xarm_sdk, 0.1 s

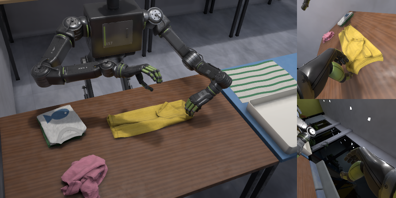R 540 34 304, 75 47 -47, 11 61 78, 40, tips 15 19 124, 21 74 125, 4 75 125, -13 75 122, -28 77 110. L 515 271 52, 0 -12 -99, 0 99 -12, 36, tips 15 -21 124, 21 -72 125, 4 -72 125, -12 -73 122, -28 -75 109. Base. Camera 1447 -396 1138, -67 30 -68, 36 93 6
right.set_servo_cartesian([540.1, 33.8, 303.9, 120.9, 23.9, 135.6])
right.set_gripper_position(357)
right.move_thumb(14.7, 19.3, 124.3)
right.move_index(21.1, 74.4, 125.2)
right.move_middle(3.8, 74.7, 125.4)
right.move_ring(-12.9, 75.2, 122.0)
right.move_little(-27.9, 76.8, 109.6)
left.set_servo_cartesian([515.2, 271.5, 51.7, -172.9, -0.2, 180.0])
left.set_gripper_position(320)
left.move_thumb(15.2, -21.1, 124.3)
left.move_index(21.4, -72.5, 125.3)
left.move_middle(4.1, -72.0, 125.3)
left.move_ring(-12.3, -73.2, 121.7)
left.move_little(-27.5, -75.0, 109.1)
base.move(0.0, 0.0, 0.0)

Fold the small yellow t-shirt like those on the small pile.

right.set_servo_cartesian([546.0, 18.7, 281.4, 128.2, -3.4, 128.2])
right.move_thumb(14.8, 19.1, 124.3)
right.move_index(21.0, 73.8, 125.1)
right.move_little(-27.9, 76.9, 109.6)
left.set_servo_cartesian([515.0, 271.4, 51.2, -172.9, -0.2, 180.0])
left.set_gripper_position(317)
left.move_thumb(15.3, -21.0, 124.3)
left.move_index(20.9, -72.4, 125.3)
left.move_middle(4.0, -71.9, 125.3)
left.move_ring(-12.4, -73.4, 121.8)
left.move_little(-27.4, -74.9, 109.1)
base.move(0.0, 0.2, 0.0)
